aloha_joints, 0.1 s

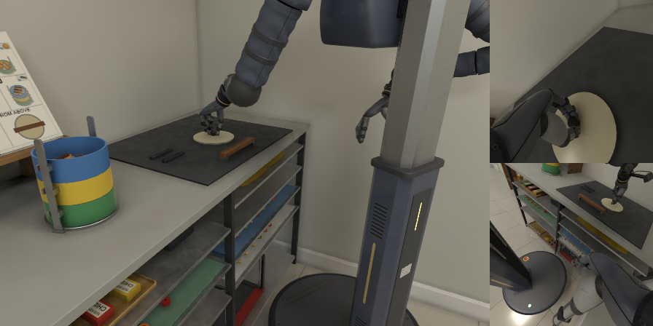R joints -52 30 1 130 49 -63 -34, 118 -201 879, -38 7 -92, 63 74 -21, 96, tips 15 -12 123, 21 106 124, 4 106 125, -13 107 122, -28 104 102. L joints 22 13 -35 74 -9 -66 62, 584 185 840, 0 0 -100, -90 -45 0, 15, tips 15 -30 124, 24 -59 125, 6 -61 125, -10 -42 57, -22 -41 52. Torso joints 868. Base. Camera -576 800 1253, 77 -51 -39, -55 -84 0
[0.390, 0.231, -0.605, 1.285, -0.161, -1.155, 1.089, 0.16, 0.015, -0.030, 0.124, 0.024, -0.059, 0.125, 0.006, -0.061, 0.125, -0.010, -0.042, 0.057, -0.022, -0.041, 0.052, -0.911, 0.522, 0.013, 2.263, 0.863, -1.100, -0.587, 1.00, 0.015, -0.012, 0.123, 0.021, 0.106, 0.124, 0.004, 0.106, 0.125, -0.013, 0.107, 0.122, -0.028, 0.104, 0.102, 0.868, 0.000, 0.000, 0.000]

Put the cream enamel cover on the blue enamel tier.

[0.389, 0.233, -0.602, 1.302, -0.158, -1.169, 1.085, 0.00, 0.017, -0.052, 0.117, 0.022, -0.049, 0.122, 0.006, -0.050, 0.120, -0.011, -0.043, 0.056, -0.021, -0.041, 0.052, -0.912, 0.522, 0.013, 2.263, 0.863, -1.098, -0.588, 1.00, 0.015, -0.012, 0.123, 0.021, 0.106, 0.124, 0.004, 0.106, 0.125, -0.013, 0.107, 0.122, -0.028, 0.104, 0.102, 0.868, 0.000, 0.000, 0.000]
